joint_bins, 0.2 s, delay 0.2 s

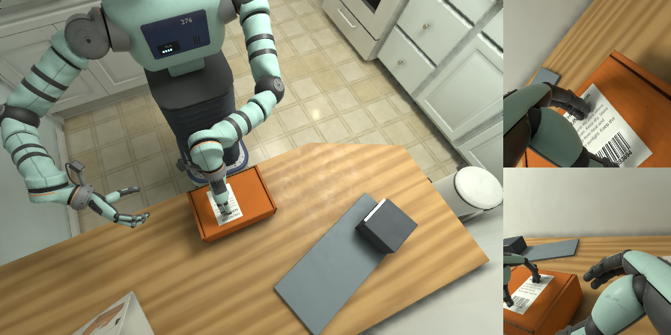R joints 32 68 -17 99 123 -55 43, 526 -256 1021, -8 83 -56, 100 8 -3, 64, tips 12 1 105, 18 77 105, 3 77 105. L joints 74 9 -47 71 64 -110 96, 573 -56 941, -9 0 -100, -100 -2 9, 64, tips 13 -1 105, 18 -78 105, 5 -78 105. Torso joints 251. Base. Camera 792 -49 1662, -36 15 -92, 38 93 0

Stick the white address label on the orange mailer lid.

128 128 128 127 129 127 127 202 128 128 128 128 128 128 128 128 128 137 122 128 105 123 143 115 207 128 128 128 128 128 128 128 128 128 128 128 128 128
